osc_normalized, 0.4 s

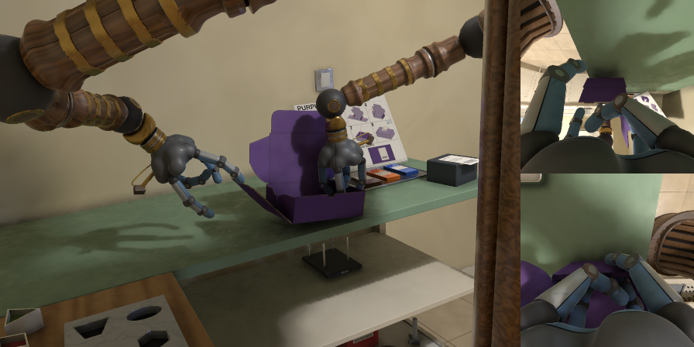R 650 -137 887, 1 -16 -99, -70 70 -12, 0, tips 0 31 120, 11 -3 179, 1 27 179, -26 0 179. L 647 270 990, 1 -64 -77, 69 56 -46, 35, tips 0 -35 121, 64 0 187, 0 -89 183, -48 0 179. Base. Camera -370 563 1299, 89 -38 -25, -41 -91 -9

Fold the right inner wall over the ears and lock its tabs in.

[0.004, 0.000, 0.002, -0.015, 0.001, -0.005, 1.00, 0.000, 0.028, -0.028, -0.005, 0.004, -0.004, -0.009, 0.002, 0.000, -0.030, 0.002, 0.007, 0.000, 0.000, 0.000, 0.000, 0.000, 0.000, 0.94, 0.000, -0.001, 0.006, -0.099, 0.000, -0.003, 0.000, 0.148, -0.001, 0.000, 0.000, 0.000, 0.000, 0.000, 0.000]
